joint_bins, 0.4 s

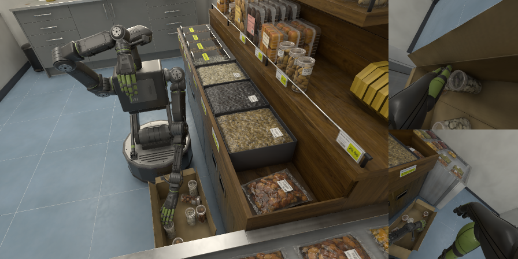R joints 145 15 -87 91 -72 97 -103, 360 13 919, 0 0 -100, 100 0 0, 96, tips 15 -12 123, 21 106 124, 4 106 125, -13 107 122, -28 104 102. L joints 34 -5 -32 23 29 -24 -35, 532 61 143, 6 17 -98, -74 67 7, 26, tips 51 -105 75, 26 -140 100, 5 -153 102, -18 -145 98, -40 -123 85. Torso joints 14. Camera 1291 161 1419, -75 8 -66, 17 98 -8

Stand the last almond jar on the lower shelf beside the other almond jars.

128 128 128 128 128 128 128 255 128 128 128 128 128 128 128 128 128 128 128 128 128 128 128 128 128 128 128 128 128 128 83 131 129 129 128 126 124 128 128 128 128 128 128 128 128 128 128
